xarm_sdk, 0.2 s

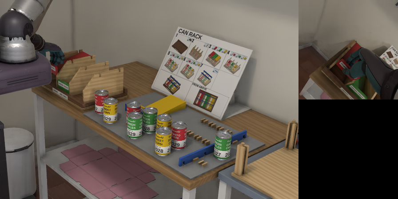R 353 316 930, 21 8 -97, 92 31 23, 4, tips 16 29 126, 22 51 122, 5 47 117, -11 44 112, -28 70 109. Base. Camera -618 -1530 1662, 59 71 -39, 78 -63 4
arm.set_servo_cartesian([352.6, 315.9, 930.3, 166.9, -0.7, 108.5])
arm.set_gripper_position(38)
arm.move_thumb(16.1, 29.5, 125.7)
arm.move_index(21.6, 50.7, 121.6)
arm.move_middle(5.4, 46.7, 116.8)
arm.move_ring(-11.0, 43.5, 111.7)
arm.move_little(-27.9, 69.9, 109.5)
base.move(0.0, 0.0, 0.0)

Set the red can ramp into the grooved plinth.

arm.set_servo_cartesian([351.6, 315.7, 907.3, 170.3, -1.7, 108.4])
arm.set_gripper_position(0)
arm.move_thumb(13.4, 43.1, 122.4)
arm.move_index(20.5, 45.5, 119.1)
arm.move_middle(4.8, 39.8, 111.7)
arm.move_ring(-10.7, 43.1, 111.6)
arm.move_little(-27.8, 70.6, 109.4)
base.move(-0.1, 0.1, 0.0)
